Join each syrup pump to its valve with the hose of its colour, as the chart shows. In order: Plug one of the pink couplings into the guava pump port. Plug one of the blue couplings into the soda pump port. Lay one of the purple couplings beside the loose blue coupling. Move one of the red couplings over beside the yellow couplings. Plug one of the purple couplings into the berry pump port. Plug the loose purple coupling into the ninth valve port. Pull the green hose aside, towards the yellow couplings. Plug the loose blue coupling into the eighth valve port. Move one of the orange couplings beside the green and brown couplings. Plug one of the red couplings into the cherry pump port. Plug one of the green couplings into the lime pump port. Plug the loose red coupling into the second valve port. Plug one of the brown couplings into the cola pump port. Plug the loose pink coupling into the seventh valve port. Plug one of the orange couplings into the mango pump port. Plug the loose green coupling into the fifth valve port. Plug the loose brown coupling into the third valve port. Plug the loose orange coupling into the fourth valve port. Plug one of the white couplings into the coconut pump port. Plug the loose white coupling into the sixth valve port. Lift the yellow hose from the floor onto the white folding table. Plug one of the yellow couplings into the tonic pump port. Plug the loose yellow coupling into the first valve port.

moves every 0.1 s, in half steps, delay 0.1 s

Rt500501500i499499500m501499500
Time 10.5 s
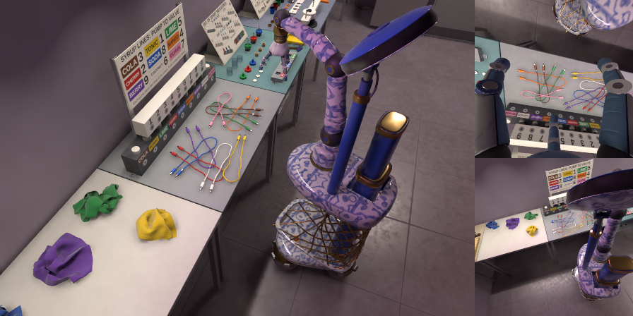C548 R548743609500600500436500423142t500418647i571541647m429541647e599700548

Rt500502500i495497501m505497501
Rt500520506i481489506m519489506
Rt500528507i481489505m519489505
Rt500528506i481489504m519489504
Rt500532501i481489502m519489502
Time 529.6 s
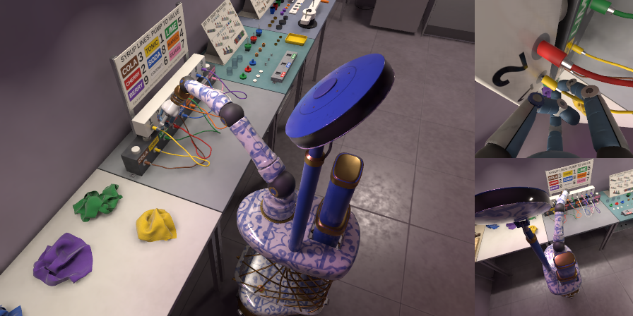C548 R405785555439571466572531438022t500528601i511511647m491511647e495733513

R475498512i491493495m508491495
R478500509t500500501i491491495m508489495
R482500505i491492495m508490495
R483496506500502503500i491490495m508488495
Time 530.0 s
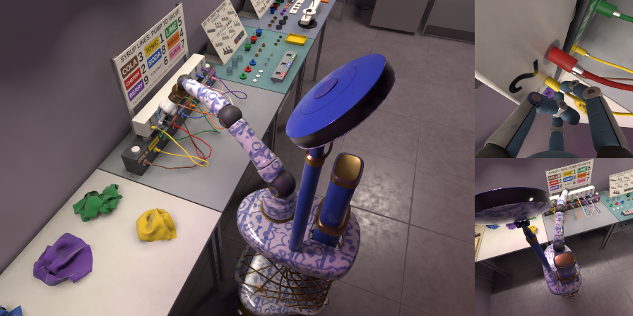C548 R403784556439572465572531438028t500528602i511515647m491516647e493737516

hold
R486496503
R486496503
R487496502
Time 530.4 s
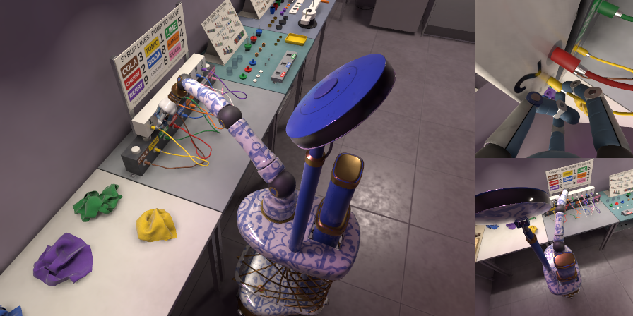C548 R402784557439571465572531438031t500528602i512518648m492518647e492739516

R500502497
R512508490
R518510487
R517508488i490494495m508493495
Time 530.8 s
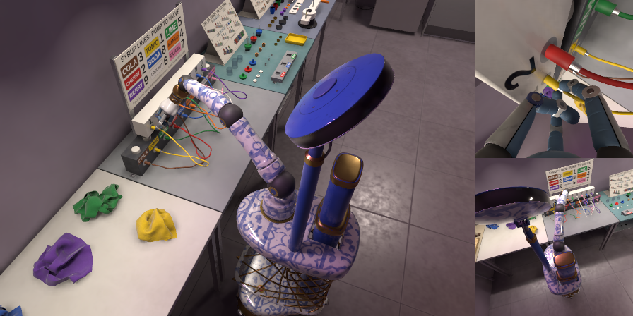C548 R404785555439571466571531437022t500528602i511510647m491510647e494735515

R511504494i491501497m508500497
Ri493504498
Rm507503498
Rt500500499
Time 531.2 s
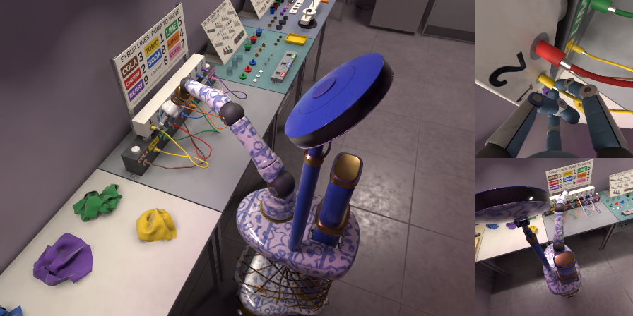C548 R405785554438571466571532437018t500528602i510506646m491505646e495732513

Rt500500498i494503498
Ri507504500m494504500
Ri508504499m492505499
Ri508504499
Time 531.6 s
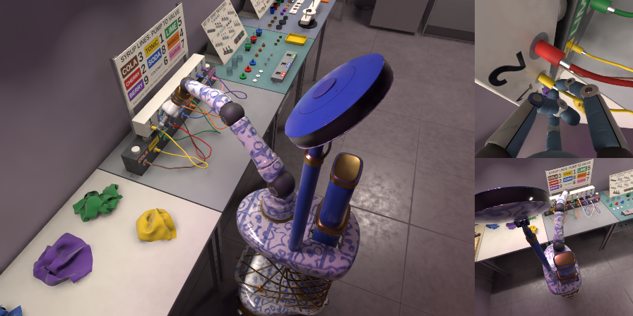C548 R406785554438571466571532437023t500528600i514508645m488508646e496732513

Rt500500501i504502500m495502500
Ri500500501m499500501
Rt500500502i498499501m501499501
Ri497499501m502499501
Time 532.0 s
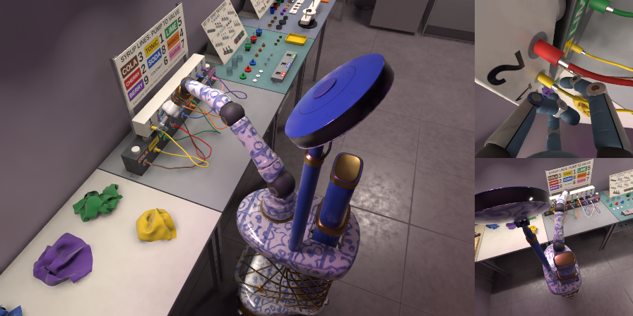C548 R406785554438571466571532437029t500528601i517510646m483510646e496732513

hold
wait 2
R506492503
R513484504
R530470500501500499500
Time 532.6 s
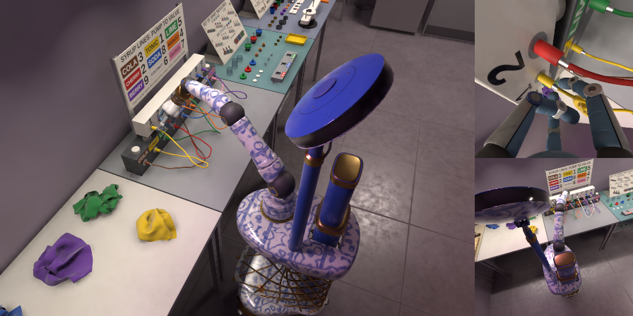C548 R406785554438571466571532437026t500528602i515509646m485509646e496732513

R544458494503498497500
R557438482511496494500
R565424468521494487500
R572418446529490478500
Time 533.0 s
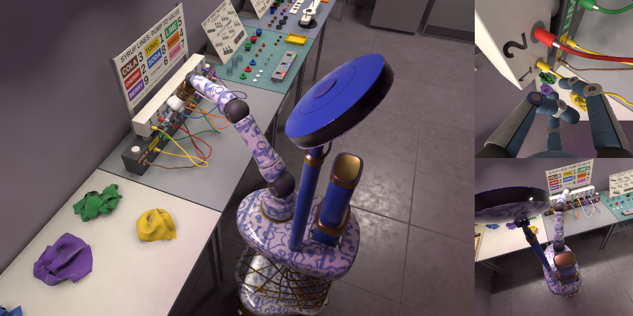C548 R415777553440573468572532439026t500528602i515509646m485509646e501724508

R567426440532488475500
R542452457522490482500
hold
R500498500501498496500
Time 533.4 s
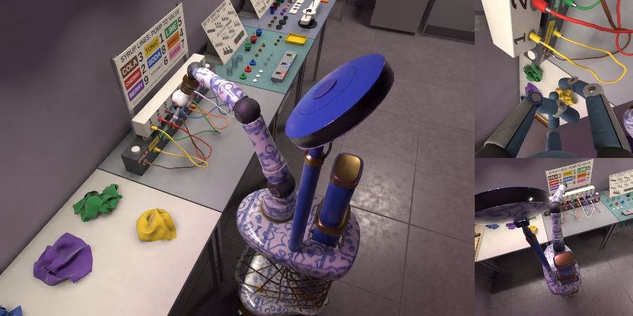C548 R428762543452586480580533450026t500528602i515509646m485509646e510711493

hold
hold
hold
hold
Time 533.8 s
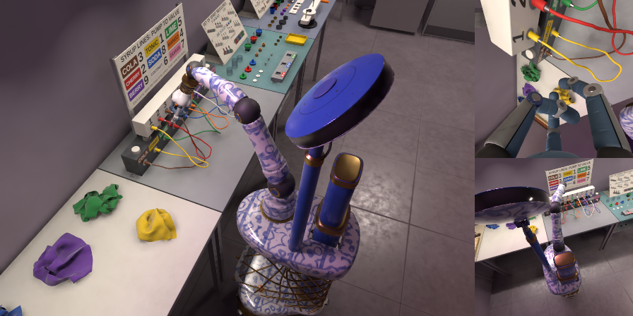C548 R428762543454586480581532451026t500528602i515509646m485509646e509711493

R531480461512494490500t500469537i502501500m498501500
R561462420523488481500t500455541i507503500m494504500
R577458394526486481500t500449534i511506500m489506500
R578468395523486481500t500464512i514508500m486508500
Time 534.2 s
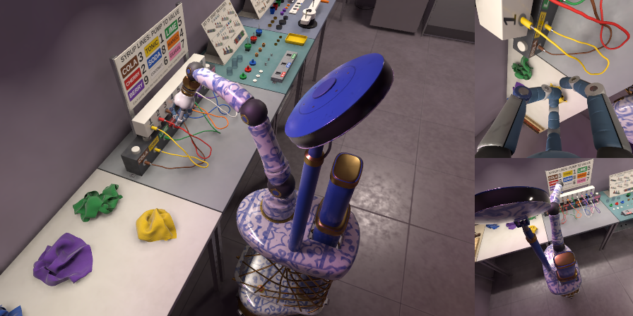C548 R436758532461591487586530458015t500495639i518511646m482511646e515706486

R577474397521486481500t500474504i516509500m484509500
R577474394521486481500t500479501i516510500m483510500
R572476403518486484500t500480500i516509500m484510500
R561480417514488485500t500485500
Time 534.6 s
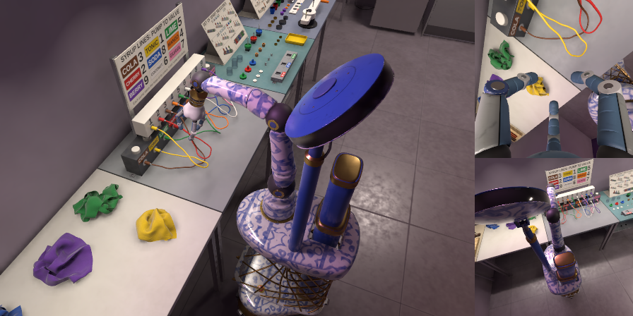C548 R452753511473596499592526471067t500460646i536521646m463521647e536699471

R543488442511492488500i507504500
R527492462508496491500m497501500
R513496480
R504498493500498497500
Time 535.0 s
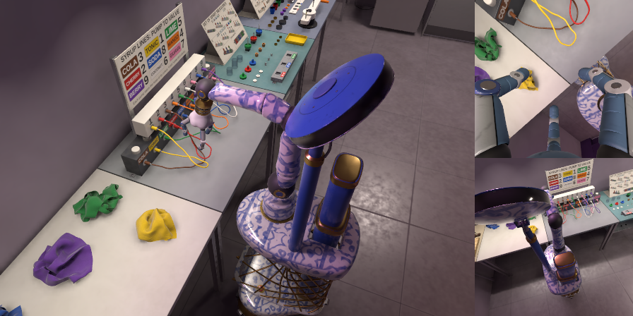C548 R460750500479598505595522477088t500448646i545526646m455526647e548699467

hold
hold
hold
hold
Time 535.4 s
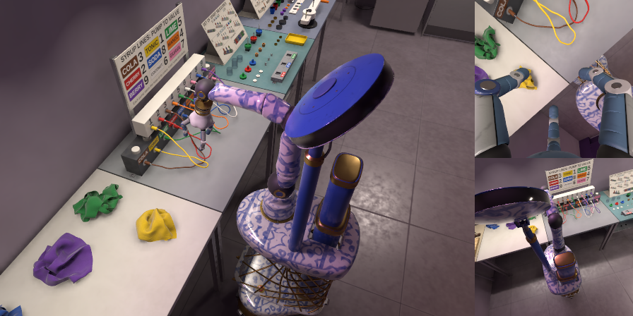C548 R461750500480598505595521478089t500448646i545526646m455526647e548699467

hold
hold
hold
hold
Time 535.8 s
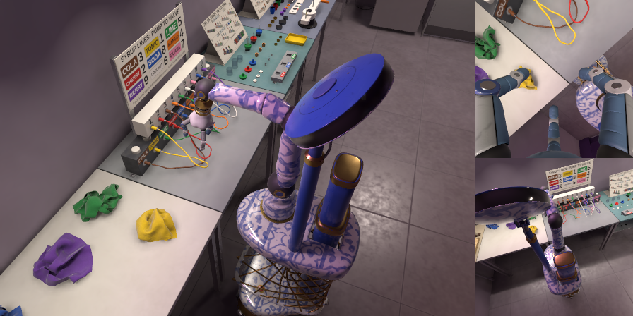C548 R461750500480598505595521478089t500448646i545526646m455526647e548699467

hold
hold
hold
hold
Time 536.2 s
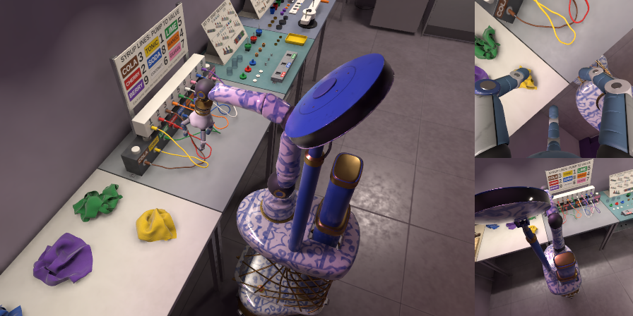C548 R461750500480598505595521478089t500448646i545526646m455526647e548699467

done
